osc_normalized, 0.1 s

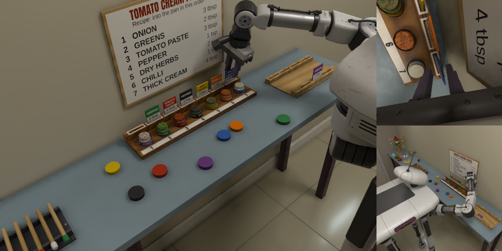R 740 -71 802, 26 0 -97, 97 0 26, 27. Base. Camera 16 618 1379, 65 -43 -63, -61 -79 -8

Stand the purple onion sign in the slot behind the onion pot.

[-0.006, 0.000, 0.015, 0.000, 0.000, 0.000, 0.50, 0.000, 0.000, 0.000]
